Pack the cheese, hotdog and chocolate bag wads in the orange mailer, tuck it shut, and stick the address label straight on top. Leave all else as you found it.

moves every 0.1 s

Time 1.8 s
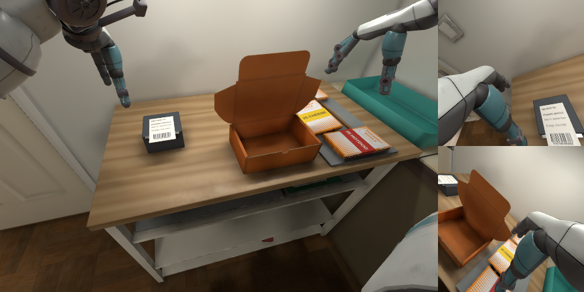C544 R586557369500600501446500584119t521486652i530630654m506630655e639457251 L430565364500600499555499416119t522514652i530370654m506370654e371543259 E467545

hold
R500498500e495493500 L500497500e502505501
R500492500e486479501 L500491500e506512504
R500484500e481466502 L500484500e510512505
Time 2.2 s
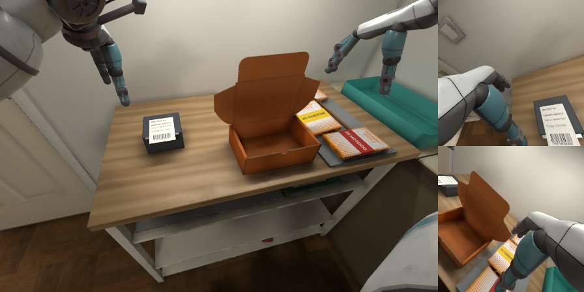C544 R586557369500600501446500584119t521486652i530630654m506630655e636455252 L430564365500600499555499416119t522514652i530370654m506370654e372547260 E467545

R500478499e480460502 L500478499e512507505
R500473499e481461501 L500473499e513502505
R501474500e487468500 L501474500500500501500e512499505
R501478500e495476499 L500477500e511496504
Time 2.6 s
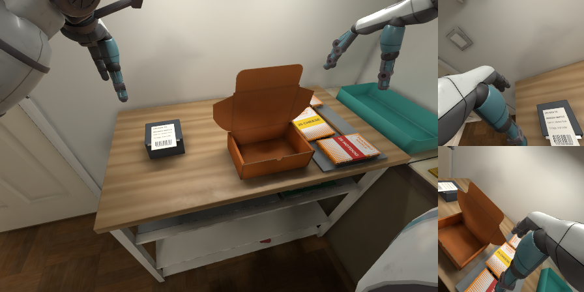C544 R585554371500600501446500584119t521486652i530630654m506630655e628449254 L429562367500600500554500416119t522514652i530370654m506370654e376557264 E467545

R501482500500500501500e500480500 L501481501e509494502
R500480500e500480499 L500480501e508492501
R500480500e500480500 L500480500e508492501
R500480500e500480500 L500480499e508492501
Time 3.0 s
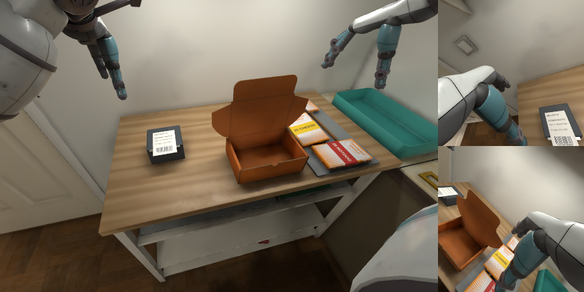C544 R583555372500600501446499584119t521486652i530630654m506630655e626448255 L427562368500600499555500416119t522514652i530370654m506370654e378562267 E467545

R500480500e500480500 L500480500e509492501
R500479500e500479500 L500480501e510492502
R500480501e500478501 L500481501e511493501
R500481501e500478502 L500482500e512495501
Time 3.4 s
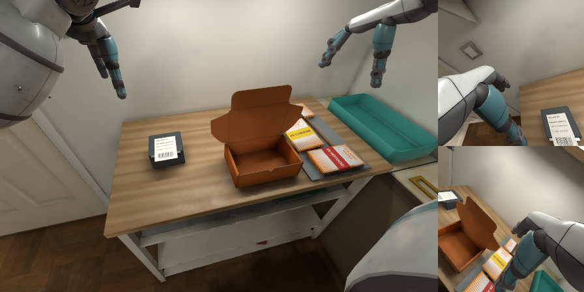C544 R582555374499600501446499584119t521486652i530630654m506630655e625449257 L426562370500600500554500416119t522514652i530370654m506370654e381568270 E467545

R500485500e500478504 L500486500e513498500
R499492500500500499500e500484505 L500494500e514505501
Re499493504 L500500501500500500500e511510502
hold
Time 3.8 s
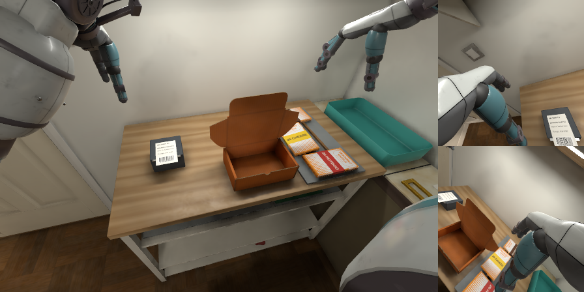C544 R581558376500600501446500584119t521486652i530630654m506630655e624448261 L425566372500600500555499416119t522514652i530370654m506370654e386576271 E467545

L500500500
hold
hold
B499499499
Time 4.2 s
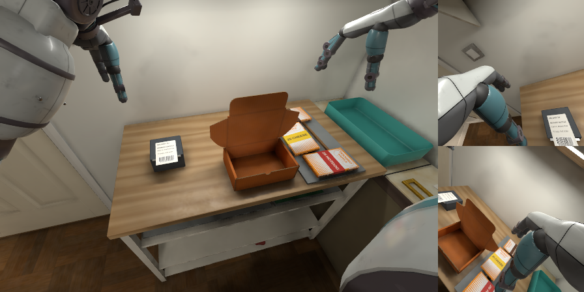C544 R581558375500600501446500584119t521486652i530630654m506630655e624448260 L425566371500600500555500416119t522514652i530370654m506370654e386576272 E467545

B496495494
R501500501 B491488486
B486482478
B482476471
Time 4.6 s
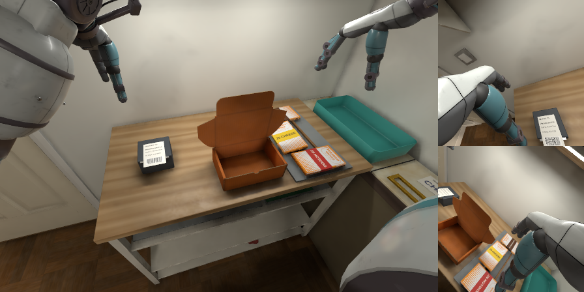C544 R581558376501600501446500584119t521486652i530630654m506630655e623448261 L425566371501600499555499416119t522514652i530370654m506370654e385576270 E467545

B478471465
B475468461
B473466459
B472465457
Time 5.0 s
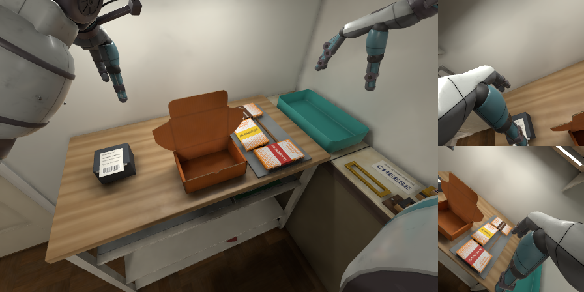C544 R581558376500600501446500584119t521486652i530630654m506630655e624448260 L425566371500600499555499416119t522514652i530370654m506370654e386576271 E467545

B472466457
B473467459
B476470463
B479473467
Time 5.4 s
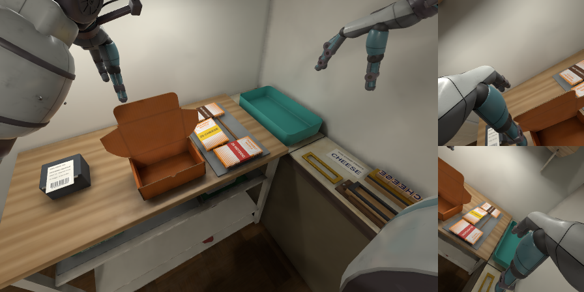C544 R581558376500600501446499584119t521486652i530630654m506630655e621448262 L425565371500600499555500416119t522514652i530370654m506370654e383576270 E467545

B483478473
B488484480
B493491488
hold
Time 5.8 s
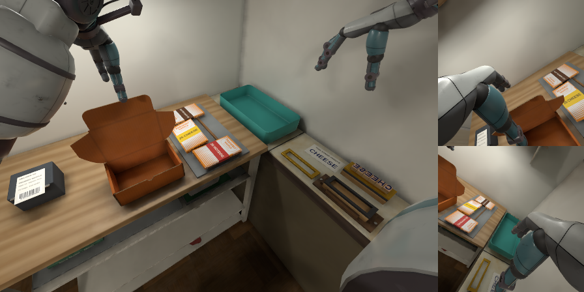C544 R581558376500600501446499584119t521486652i530630654m506630655e623448260 L425565371500600499555500416119t522514652i530370654m506370654e385576271 E467545

hold
hold
R499500500
hold
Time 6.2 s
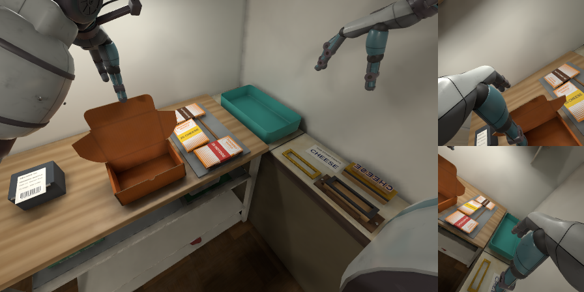C544 R581558376501600501446500584119t521486652i530630654m506630655e624448260 L425566371500600499555499416119t522514652i530370654m506370654e386576271 E467545

hold
hold
hold
hold
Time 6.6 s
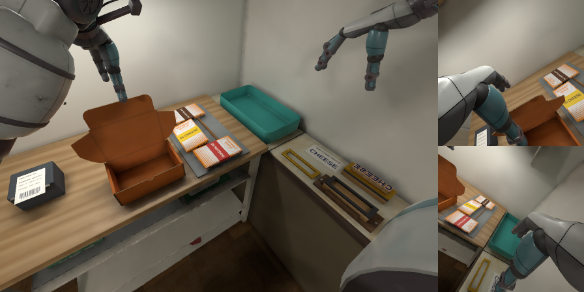C544 R581558376500600501446500584119t521486652i530630654m506630655e624448260 L425566371500600500555500416119t522514652i530370654m506370654e386576271 E467545

hold
hold
E512499
E538496
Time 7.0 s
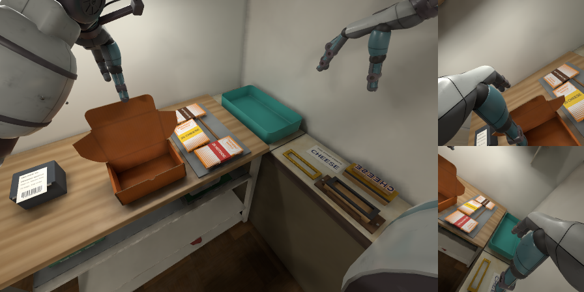C544 R584558374500600501448500585119t521486652i530630654m506630655e625448258 L428566373500600500553500415119t522514652i530370654m506370654e387576274 E468544

E566492
E582490
E574491
E549494
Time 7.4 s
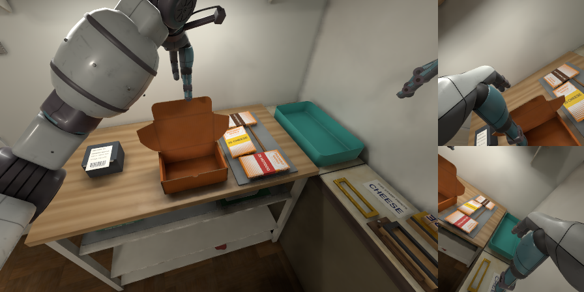C542 R624559340501600501476500597119t521486652i530630654m506630655e628449218 L475566386500600500525500403119t522514652i530370654m506370654e406576304 E486542

hold
hold
hold
hold
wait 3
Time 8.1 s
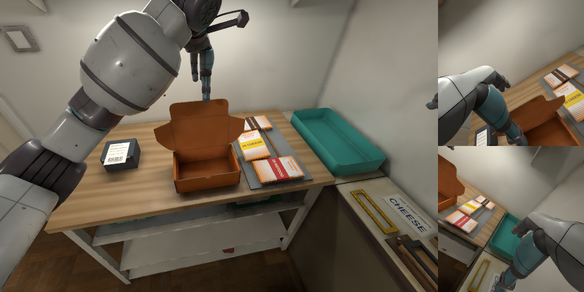C542 R630559333501600501481500598119t521486652i530630654m506630655e627449210 L484567387500600500520500402119t522514652i530370654m506370654e410577309 E489542

Ri498500500m500488500
Ri495500500m500458491
Ri493500499m501433464
Ri494500499m503441446
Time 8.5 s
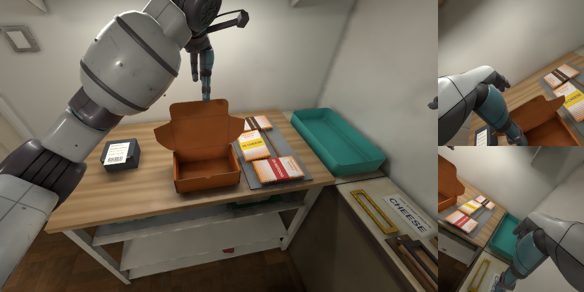C542 R630559333501600501481500598101t521486652i525629653m507586643e627449210 L484567387500600500520500402119t522514652i530370654m506370654e410577309 E489542

Rm501468455
Rm501491474
Rm501498489
hold
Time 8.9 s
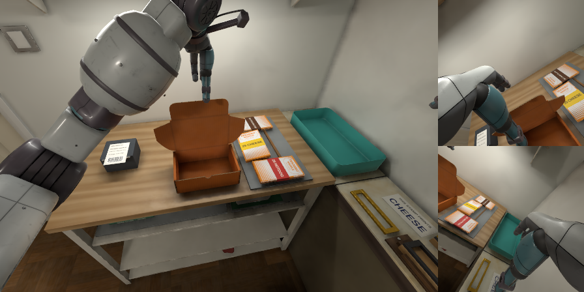C542 R630559333501600501481500598085t521486652i522629653m508554595e627449210 L484567387500600500520500402119t522514652i530370654m506370654e410577309 E489542

hold
Rm500500499
hold
R498501502501499500500
R497501505502499501500
R495501508504498502500
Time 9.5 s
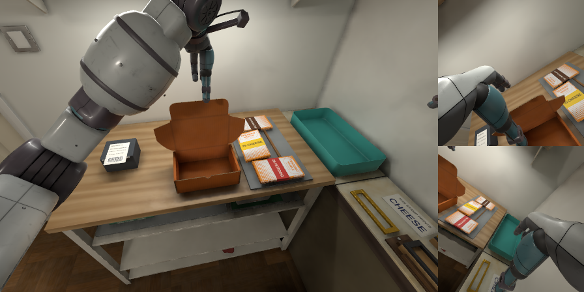C542 R630559334501600502480499598085t521486652i522629653m509554593e628450211 L484567387500600500520500402119t522514652i530370654m506370654e410577309 E489542

R493502511505498502500e509508502
R491502513506497502500e510508504
R489502516507497502500e513511504
R488502518508496503500e518516503
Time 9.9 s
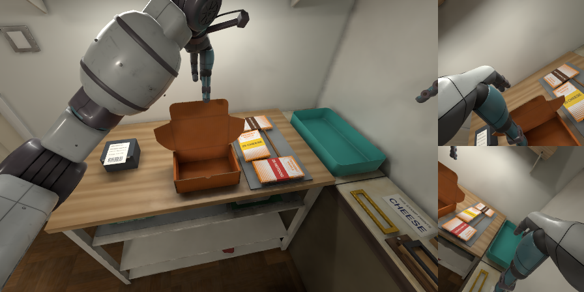C542 R626560340497599510477489597085t521486652i522629653m509554593e633454212 L484567387500600500520500402119t522514652i530370654m506370654e410577309 E489542

R487502520510496503500e519519503
R486501522511497503500
R485500523511497503500
R484499525512497503500e524526506
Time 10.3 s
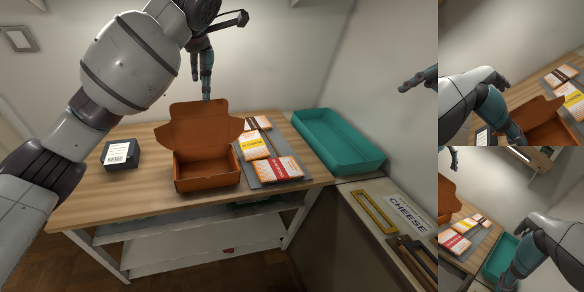C542 R620560350492597524473475593085t521486652i522629653m509554593e641462213 L484566387500600500520500402119t522514652i530370654m506370654e410577309 E489542

R484499526513498502500
R484500526513499502500
R483499526512500502500
R484498526512501502500
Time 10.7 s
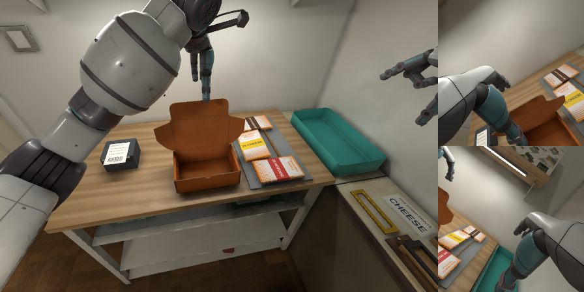C542 R614559360489592538472460587085t521486652i522629653m509554593e651474217 L484567387500600500520500402119t522514652i530370654m506370654e410577309 E489542

R484498525512502502500e524538512
R484499525511502502500e525543513
R485500524509503501500e523544515
R485502522508504500500e521544516
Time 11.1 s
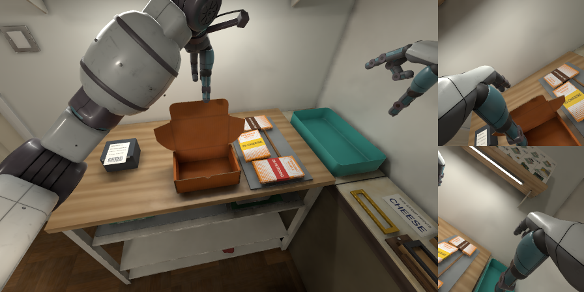C542 R606558372488584553476446580085t521486652i522629653m509554593e660489224 L484567387500600500520500402119t522514652i530370654m506370654e410577309 E489542

R484503520506504500500e519545518
R482505518504504499500e517547520
R481507516503504499500e514546521
R481508514501504498500e511546523
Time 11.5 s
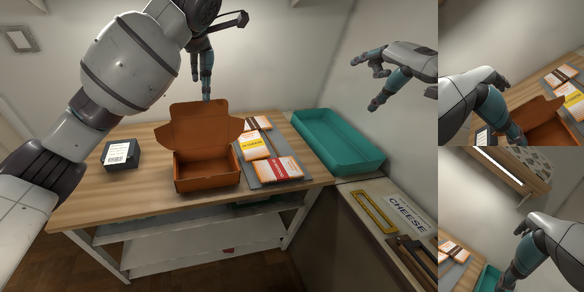C542 R599561380492581559480441578085t521486652i522629653m509554593e666508232 L484567387500600500520500402119t522514652i530370654m506370654e410577309 E489542

R481508512500503498500e508546524
R480509510498503498500e506545525
R479509508497502499500e503542525
R479507507495502499500e500541527
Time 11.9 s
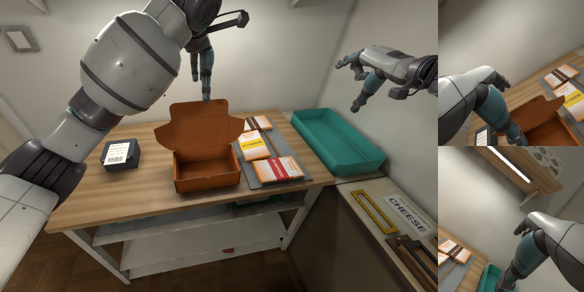C542 R592564384496582557482443580085t521486652i522629653m509554593e669526242 L484567387500600500520500402119t522514652i530370654m506370654e410577309 E489542

R479505506494502499500e499539526
R479503505494502499500
R480502503494502500500
R481500502493501501500
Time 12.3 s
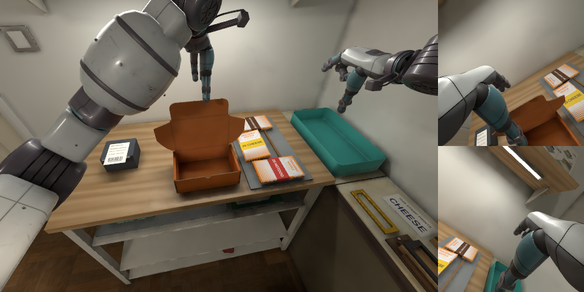C542 R583566386499587549484451586085t521486652i522629653m509554593e668542253 L484566387500600500520500402119t522514652i530370654m506370654e410577309 E489542

R482498502493501501500e490528528
R482496501493501501500
R481495500493500501500
R482495498493500501500
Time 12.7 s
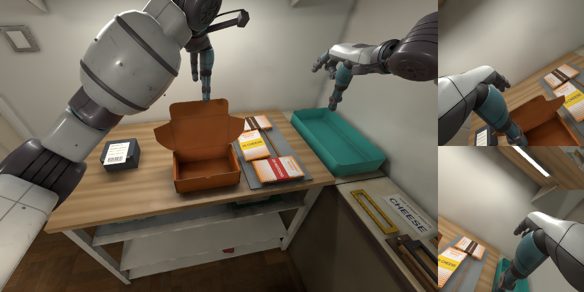C542 R576565386497591541485459590085t521486652i522629653m509554593e664552264 L484566387500600500520500402119t522514652i530370654m506370654e410576309 E489542

R482494498493500501500
R483494497494499500500
R484494496494498500500
R486495496495498500500e489512518
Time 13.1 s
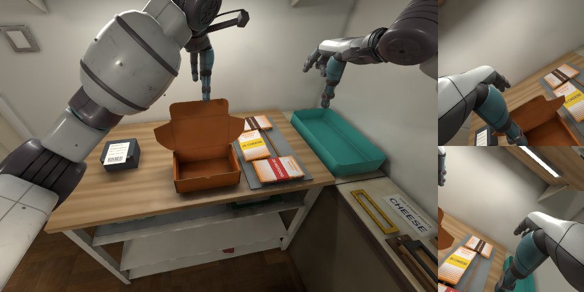C542 R568563384496595531484469594085t521486652i522629653m509554593e659559274 L484566387500600500520500402119t522514652i530370654m506370654e410576309 E489542

R488495496495498500500e489512517
R490496496496499500500
R491496497497499500500
R493497497498499500500
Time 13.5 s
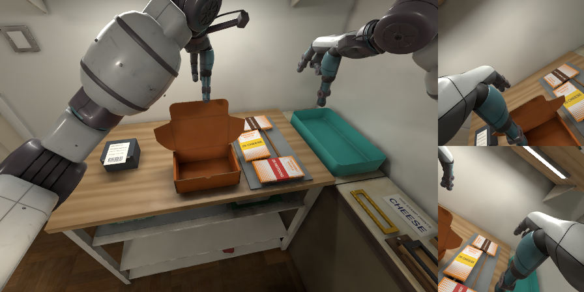C542 R563562383495597526482474595085t521486652i522629653m509554593e655562280 L484567387500600500520500402119t522514652i530370654m506370654e410577309 E489542

R495498498498499499500
hold
R499500499
hold
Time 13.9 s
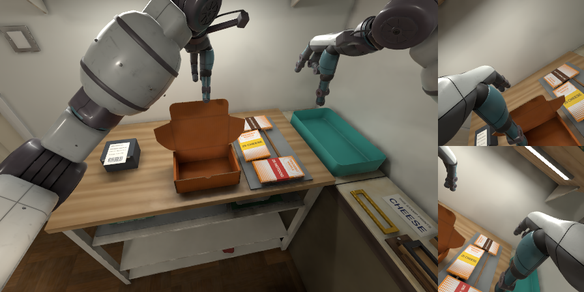C542 R562561382496597524481476595085t521486652i522629653m509554593e654563281 L484567387500600500520500402119t522514652i530370654m506370654e410577309 E489542

R500500500
hold
hold
hold
R499505503499496500500t500502501i500498501 L489501496501500500500e484496496
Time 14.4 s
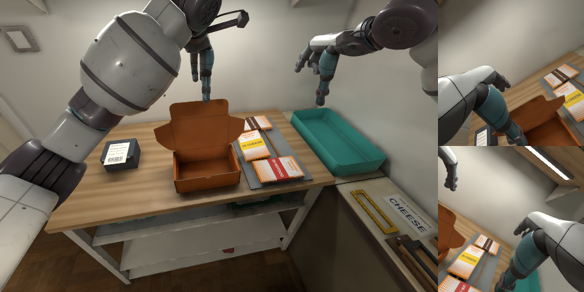C542 R562561382496597524481476595085t521486652i522629653m509554593e653563282 L484567387500600500520500402119t522514652i530370654m506370654e410577309 E489542

R498511507499491498500 L478501491e466490490
R495517511498486497500 L464502486502500500500e447481482
R494520515497483496500 L456501482503500500500e438476475
R494523516497481496500 L451503480503500500500e441486470
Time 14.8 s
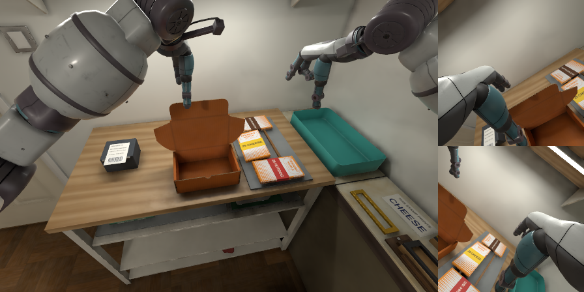C542 R560569387496598519460481590082t522488652i522627654m509554593e653565283 L468568381499600504520504402119t522514652i530370654m506370654e391570302 E489542

R495523517497481496500 L451503480502500500500e451499469
R496524517497481495500 L452503481502500500500e457506468
R495525517497481495500 L452502481502500500500
R495523516497482496500 L451503481502500501500
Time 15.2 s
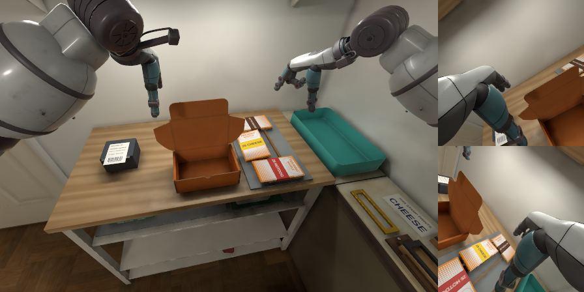C542 R558579393498599514436488576082t521488652i522627654m509554593e648569288 L448568373499600508520508402119t522514652i530370654m506370654e372571288 E489542

R494523516497482496500 L452503480503500501500
R494524516497481495500 L453507479503500501500
R494524516497481495500 L455510477503500501500e462505453
R495523516497481495500 L457514476504500501500e462504448
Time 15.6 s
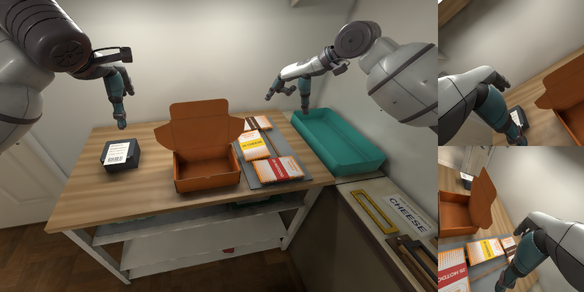C542 R556589400501600509417495556082t521488652i522627654m509554593e640574296 L429572364497599513519513403119t522514652i530370654m506370654e356574271 E489542

R495524516497481495500 L459517474505500501500
R494524516497481495500 L461521473506500501500
R494523516497481495500 L464522473506500501500
R494523516497481495500 L471519478505500500500e480506449
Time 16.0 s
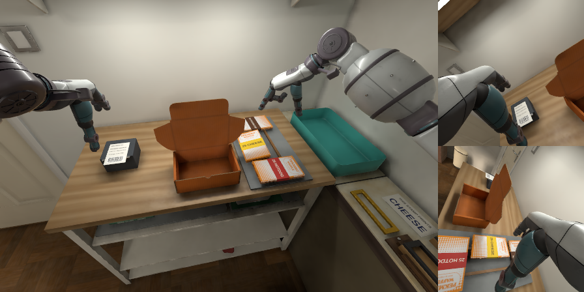C542 R554599406505600506405503531082t521488652i522627654m509554593e630578305 L413580353495597522519522404119t522514652i530370654m506370654e343576247 E489542

R494523517497482495500 L480513484503500500500e487504463
R494525517497482495500 L490507492
R494524516497481495500
R492524514497481494500 L500501501500500500500
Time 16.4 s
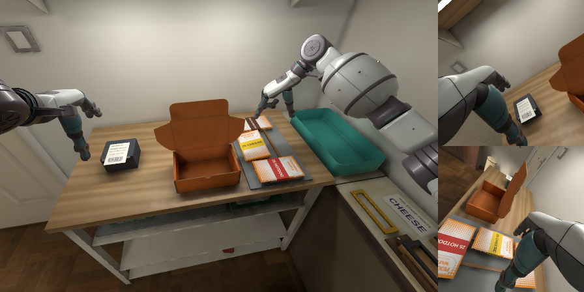C542 R552609413510599503401510503082t521488652i522627654m509554593e617578315 L409582350495597524519524405119t522514652i530370654m506370654e339577236 E489542

R489522513498482495500
R482524510498485496500
R474526507498489496500 L500500499
R464527502
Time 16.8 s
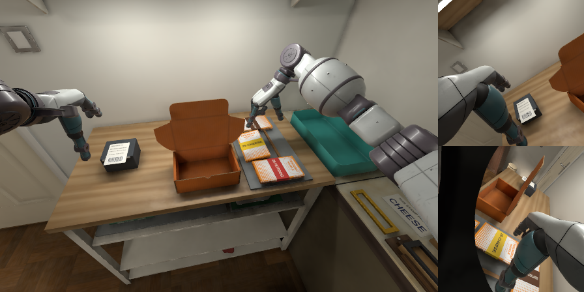C542 R543619417515599502403515483082t521488652i522627654m509554593e603579323 L409582350495597524519524405119t522514652i530370654m506370654e339577237 E489542

R458525498
R462521496501500500500
R472514496
R487507497
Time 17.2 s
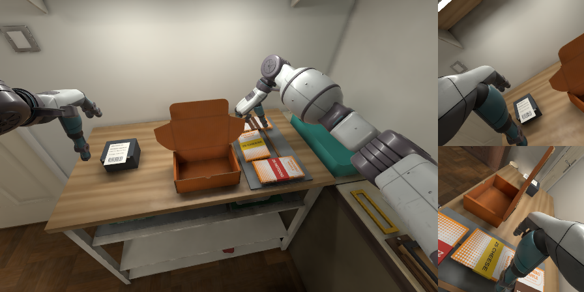C542 R530627415515599503403516483082t521488652i522627654m509554593e595584325 L409583350495597524519524405119t522514652i530370654m506370654e339577236 E489542

R496502499
R500500500
hold
R500502500
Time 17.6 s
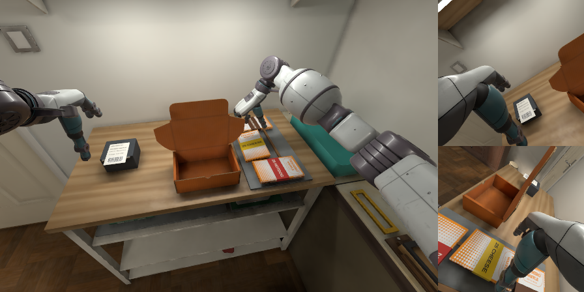C542 R529627415515599503403515483082t521488652i522627654m509554593e595584325 L409582350495597524519524405119t522514652i530370654m506370654e339577236 E489542

R502509497
R504517494e508506495
R505522493
R505523494
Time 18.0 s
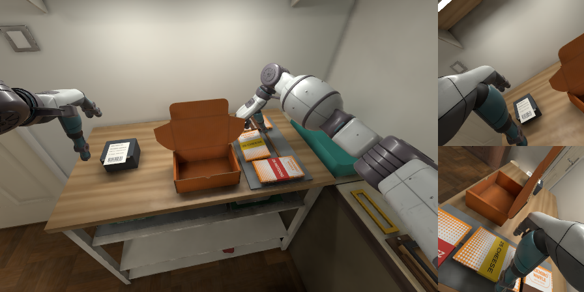C542 R531634413515599503403515483082t521488652i522627654m509554593e597586323 L409582350496597524519524405119t522514652i530370654m506370654e339577236 E489542

R504521496
R504518498t500503501
R503516499t500507501i500496501
R502514500t500510501i500493501
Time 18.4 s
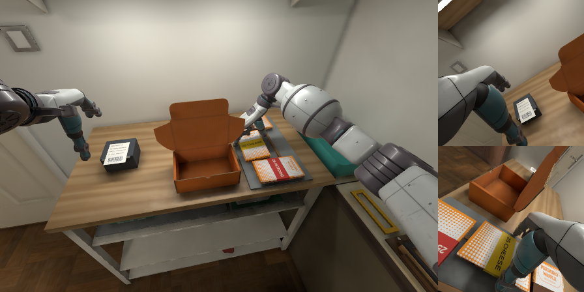C542 R532642412515599503403515483076t521493654i522625654m509554593e598590321 L409582350496597524519524405119t522514652i530370654m506370654e339577236 E489542

R501508500t500504501i500491501
Rt500495499i500490500
Rt500499500i500498501
Rt500508501i500492502m500500498
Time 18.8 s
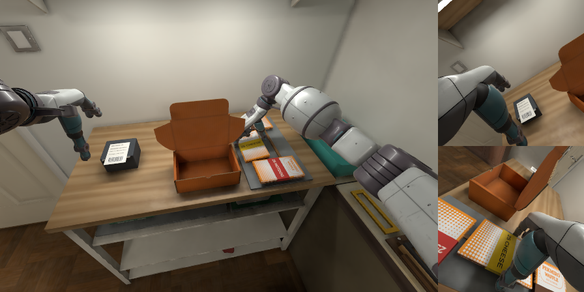C542 R532643412515599503403515483074t522494654i522621654m509554593e598591321 L409582350496597524519524405119t522514652i530370654m506370654e339577237 E489542

Rt500516502i500486503m500499496
R501502500t500517502i501482503
Ri501481502m500500496
Rm500500496
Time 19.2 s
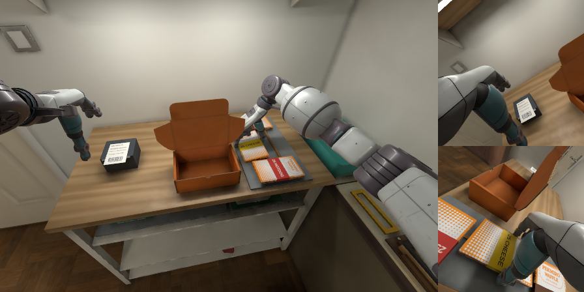C542 R532643412514599503402514483066t521501655i521620655m509554588e598591321 L409582350496597524519524405119t522514652i530370654m506370654e339577237 E489542

Rm500500496
Ri501483502m500500496
Rm500500496
Rt501509500m500500496
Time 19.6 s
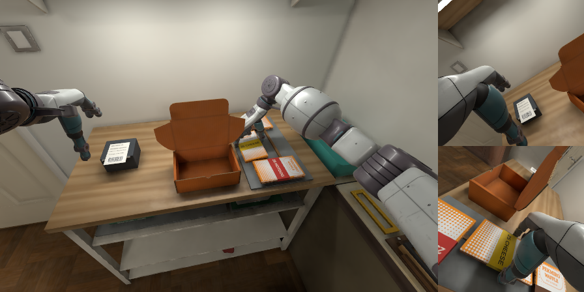C542 R532643412514599503402514483063t521503655i522618655m509554584e598591321 L409582350496597524519524405119t522514652i530370654m506370654e339577237 E489542

Ri501482502m500500496
Rm500501497
Rt500509500i501482501
Rt500510500m500502499
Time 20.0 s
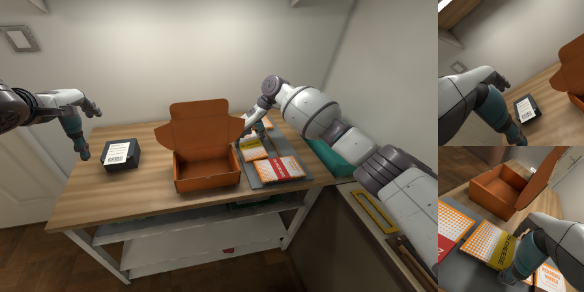C542 R532643412514599503402514483061t522503654i522615655m509555579e598591321 L409582350496597524519524405119t522514652i530370654m506370654e339577237 E489542

hold
Rt500511501
hold
hold
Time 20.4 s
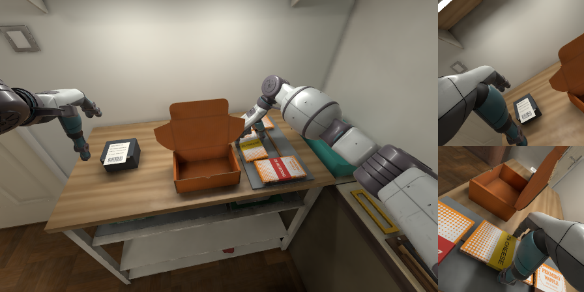C542 R532643412514599503402514483060t522504654i522614655m509556579e598591321 L409582350496597524519524405119t522514652i530370654m506370654e339577237 E489542

hold
Rt500512500i501484501
hold
hold
R502491500 Lt500499500i500501500m500501500
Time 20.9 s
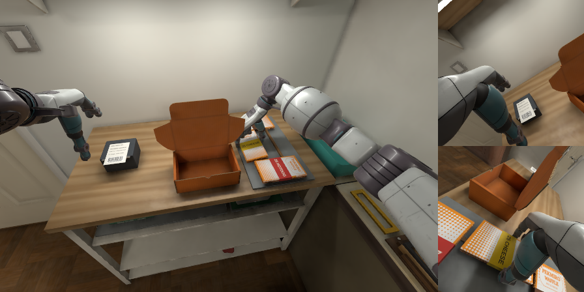C542 R532643412514599503402515483059t521505654i522613655m509556579e598591321 L409582350496597524519524405119t522514652i530370654m506370654e339577237 E489542

R505480501500501499500 Lt500496501i500504501m500504500
R514472504500504500500t501512500i501484500 Lt500493501i500507501m500508500
R524471505500507500500 Lt500491501i500509501m500510500
R535470505500510501500t501514500e525485493 Lt500490500i500510500m500511500
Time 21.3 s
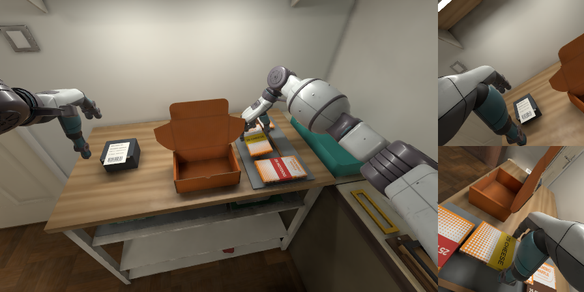C542 R538633413515599502402515488059t522504654i522610655m509556579e602587320 L409582350496597524519524405108t522506653i530378655m506377654e339577236 E489542

R539471502500512501500 Lt500490500i500510500m500511500
R531479495501515501500 Lt499489500i500510500m500511500
R518489488501518502500 Lt499489500i500510500m500511500
R509494484501519502500 Lt500489500i500511500m500511500
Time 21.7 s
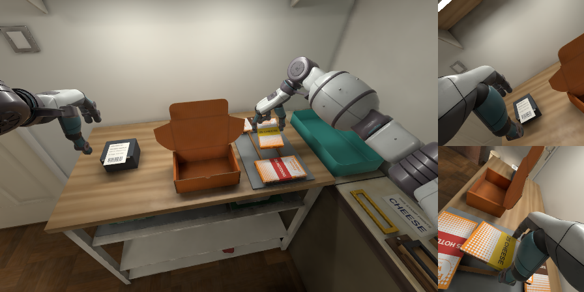C542 R549625412513599500401513510058t522505654i522610655m509556579e615585314 L409583350496597524519524405081t521493653i530391655m506391654e339577236 E489542

R507495481501519502500 Lt500489500i500511500m500511500
R506495479501519502500 Lt500490500i500511500m500511500
R506496477501519502500 Lt500490500i500511500m500511500
R505496477501519502500 Lt500491500i500511500m500511500
